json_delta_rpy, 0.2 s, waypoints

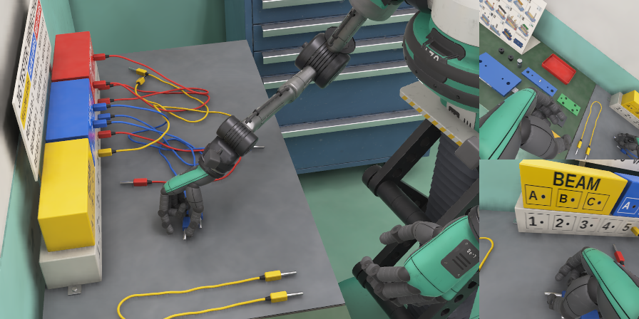R 553 -148 17, 25 36 -90, 78 -62 -3, 13, tips 15 27 124, 15 66 126, 6 43 74, -9 40 65, -21 39 59. L 422 304 318, 14 -81 -57, -81 -42 40, 25, tips 15 -26 124, 21 -67 126, 4 -67 125, -12 -68 122, -27 -69 109. Base. Camera 804 769 939, -30 -72 -62, -91 41 -3

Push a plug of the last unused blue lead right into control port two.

{"right": {"position": {"x": 1.4, "y": -2.4, "z": -0.4}, "rotation": {"roll": -0.4, "pitch": 0.3, "yaw": -4.0}, "grip": 0.13, "thumb": {"thumb_x": 0.0, "thumb_y": 0.6, "thumb_z": 0.0}, "index": {"index_x": -0.3, "index_y": 0.4, "index_z": -0.2}, "middle": {"middle_x": -0.1, "middle_y": -0.1, "middle_z": -0.9}, "ring": {"ring_x": 0.0, "ring_y": 0.2, "ring_z": -0.2}, "little": {"little_x": 0.2, "little_y": 0.0, "little_z": 0.0}}, "left": {"position": {"x": 0.2, "y": -0.3, "z": -0.1}, "grip": 0.27, "middle": {"middle_x": 0.0, "middle_y": -0.5, "middle_z": 0.0}, "ring": {"ring_x": 0.0, "ring_y": 0.1, "ring_z": 0.0}, "little": {"little_x": 0.1, "little_y": -0.4, "little_z": 0.0}}, "base": {"forward": 0.2, "left": -0.1, "turn_left": 0.0}}
